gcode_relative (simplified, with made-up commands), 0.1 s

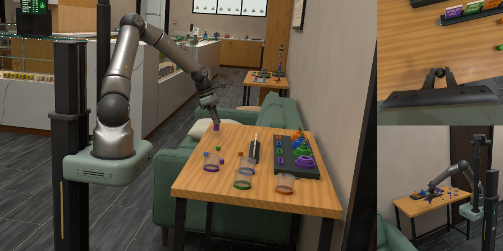R 354 414 68, 42 -4 -91, -10 -99 0, 24. Base. Camera 588 -1315 488, -20 95 -25, 97 22 6

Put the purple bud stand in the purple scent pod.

G91 G1 X16.3 Y-14.8 Z5.8 A0.0 B0.0 C-0.4 S19.6
